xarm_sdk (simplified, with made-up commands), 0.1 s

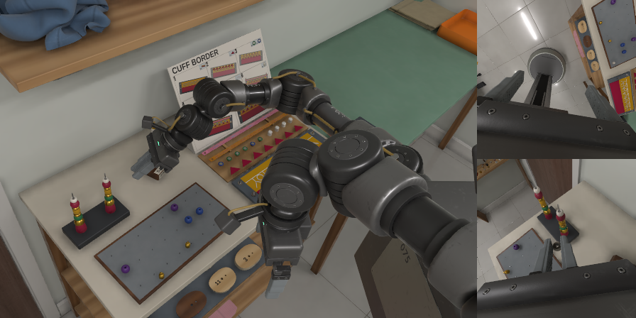R 632 -464 188, 69 17 -71, 23 -97 -1, 15. L 383 -56 446, 0 0 -100, 0 -100 0, 110. Base. Camera 536 291 1060, -15 -67 -73, -99 9 12
right.set_servo_cartesian([632.5, -463.8, 188.3, -179.5, -45.0, 12.9])
right.set_gripper_position(118)
left.set_servo_cartesian([382.9, -56.3, 445.9, -179.9, 0.0, 0.1])
left.set_gripper_position(850)
base.move(0.0, 0.0, 0.0)

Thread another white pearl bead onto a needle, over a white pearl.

right.set_servo_cartesian([674.5, -466.7, 207.9, -180.1, -45.1, 12.8])
right.set_gripper_position(80)
left.set_servo_cartesian([382.7, -56.2, 446.0, -180.0, 0.0, 0.0])
base.move(0.2, -0.1, 0.0)
